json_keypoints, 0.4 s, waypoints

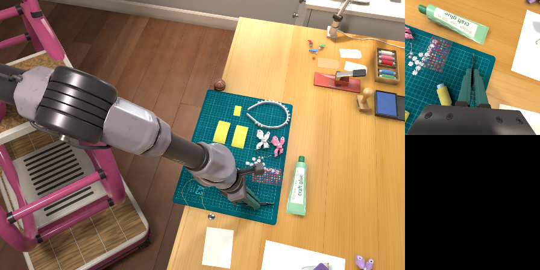R 715 469 19, 26 45 -85, 87 -50 0, 6. Camera 1060 72 1030, -50 31 -81, 52 85 1
{"arm": {"points": [683.9, 414.5, 121.5, 704.1, 475.1, 19.1, 726.2, 462.3, 19.1]}}

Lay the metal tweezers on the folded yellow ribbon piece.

{"arm": {"points": [681.2, 413.7, 129.3, 703.5, 473.4, 27.1, 721.0, 463.3, 27.1]}}
